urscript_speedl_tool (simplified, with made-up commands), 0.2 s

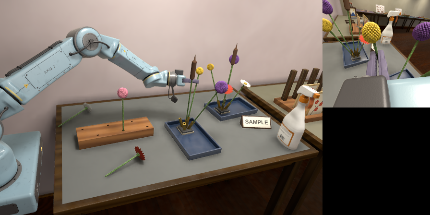R 179 419 970, 100 1 -2, -2 -35 -94, 5. Base. Camera 628, 3 50 87, 100 -7 0

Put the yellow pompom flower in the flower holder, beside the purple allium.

speedl(in_tool([-0.067, -0.003, -0.007, 0.00, 0.00, 0.00]), a=5)
rq_move(233)
set_base([0.000, 0.000, 0.00])
